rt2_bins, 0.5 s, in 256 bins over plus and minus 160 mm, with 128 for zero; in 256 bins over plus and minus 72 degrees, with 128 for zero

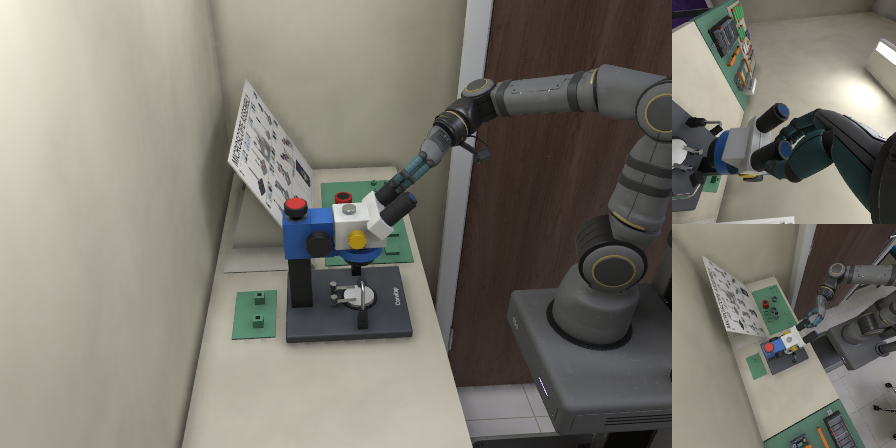R 404 -115 1073, 71 2 -71, 33 88 35, 25, tips 13 20 104, 20 58 105, 6 58 105. Base. Camera 559 763 1597, -4 -82 -57, -100 6 -2

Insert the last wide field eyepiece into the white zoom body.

0 112 127 145 129 128 128 132 126 111 131 129 140 130 128 140 130 128 128 128
